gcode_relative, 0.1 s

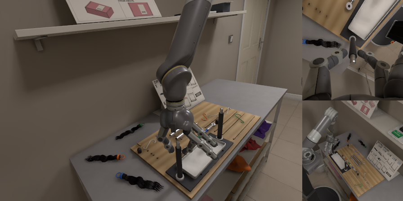R 493 124 175, 0 0 -100, -97 -22 0, 27, tips 0 -26 176, 30 125 157, 0 23 178, -30 123 158. Base. Camera 314 541 588, 49 -76 -42, -86 -49 -12

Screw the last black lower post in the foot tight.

G91 G1 X0.0 Y0.0 Z0.0 A0.0 B0.0 C0.3 S26.8
